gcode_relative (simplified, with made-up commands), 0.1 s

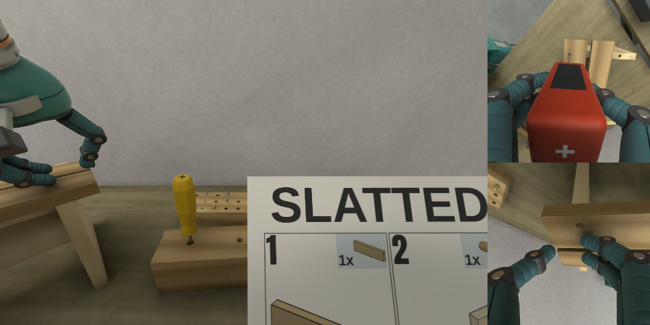R 428 258 972, 46 26 -85, -65 75 -12, 29, tips 0 -24 146, 12 21 145, -12 22 147. L 232 429 1142, -3 0 -100, 71 70 -2, 35, tips 0 25 144, 12 -27 146, -12 -27 146. Base. Head 0 22. Camera 200 0 1069, 93 0 -37, 0 -100 0

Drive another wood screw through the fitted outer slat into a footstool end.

T1 G91 G1 X0.0 Y0.0 Z0.0 A0.0 B0.0 C0.0 S32.3
T1 M100 (index) 0.0 1.1 0.4
T2 G91 G1 X0.2 Y-0.3 Z-1.8 A0.0 B0.0 C0.0 S19.9
